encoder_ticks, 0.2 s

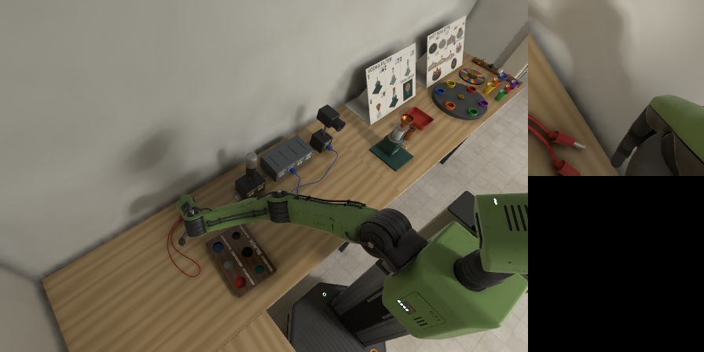R joints 14 54 62 -84 56, 352 -710 80, -41 -20 -89, 16 -98 15, 13, tips 15 27 124, 15 67 125, 7 43 74, -10 40 66. Torso joints 773. Base. Camera 524 -141 1130, -39 -42 -82, -79 61 6
2210,2659,2756,1088,2685,13,15,27,124,15,67,125,7,43,74,-10,40,66,773,0,0,2048

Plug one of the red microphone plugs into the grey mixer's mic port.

2286,2642,2623,1176,2538,13,15,27,124,15,67,125,6,43,74,-10,40,66,773,0,0,2048
